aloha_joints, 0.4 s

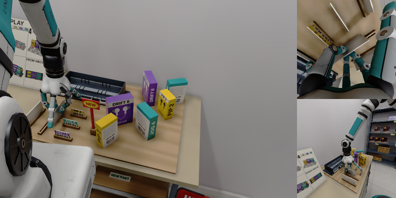R joints -14 51 99 9 37 -74, 545 142 52, -14 6 -99, 17 98 4, 7, tips 0 -11 147, 108 -35 134, 7 9 147, -8 10 147, -109 -35 133. Torso joints 837. Base. Camera -67 -183 637, 78 -3 -63, 3 -100 9
[-0.238, 0.895, 1.732, 0.156, 0.639, -1.297, 0.05, 0.000, -0.011, 0.147, 0.108, -0.035, 0.134, 0.007, 0.009, 0.147, -0.008, 0.010, 0.147, -0.109, -0.035, 0.133, 0.837, 0.000, 0.000, 0.000]

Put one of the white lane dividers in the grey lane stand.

[-0.261, 0.859, 1.793, 0.103, 0.557, -1.226, 0.04, 0.000, -0.011, 0.147, 0.113, -0.037, 0.130, 0.007, 0.009, 0.147, -0.007, 0.009, 0.146, -0.113, -0.037, 0.129, 0.837, 0.000, 0.000, 0.000]
